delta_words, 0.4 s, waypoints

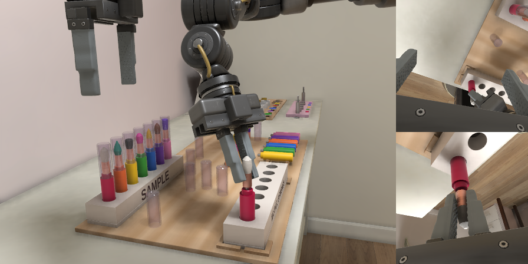R 65 193 513, 24 87 -43, 87 1 50, 13. L -115 40 466, 0 100 0, 18 0 98, 110. Base. Camera 315, -1 24 97, 100 4 0

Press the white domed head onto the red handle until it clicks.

R down 16 away 2 tipaway 1 close 13 L left 2 down 2 tipaway 0 B500500500
